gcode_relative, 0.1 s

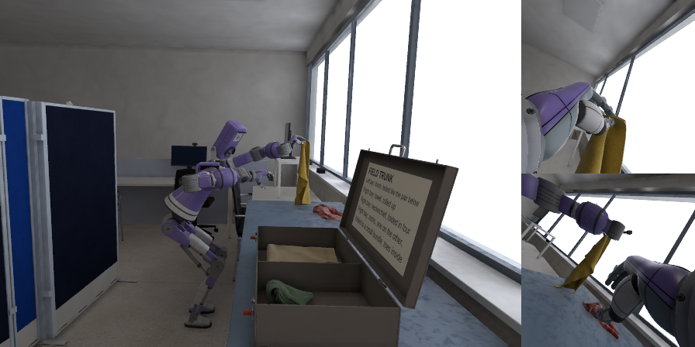R 438 -234 223, 55 46 -70, 54 45 71, 50, tips 15 14 124, 21 79 125, 4 79 125, -13 80 122. L 704 92 470, 87 45 -18, 23 -72 -66, 0, tips 18 -47 122, 24 -58 126, 4 -55 124, -12 -51 122. Base. Camera 350 -2322 543, 2 99 -12, 100 -2 3

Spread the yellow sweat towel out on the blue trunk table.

G4 P0
